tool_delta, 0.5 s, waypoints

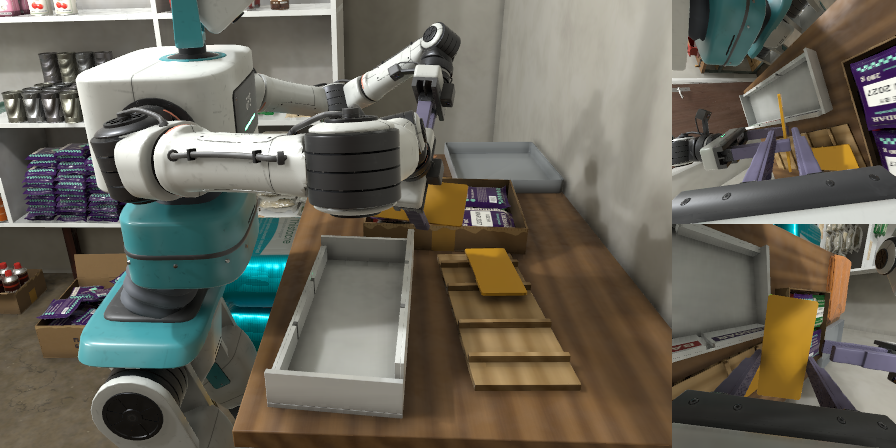R 153 393 979, 26 67 69, 23 -74 63, 79. L 143 334 1043, -24 74 -63, 26 67 69, 30. Base. Camera 560, -1 40 91, 100 3 0

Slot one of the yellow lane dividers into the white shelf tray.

R499500500500500500492 L501501559500499501500 B500500500
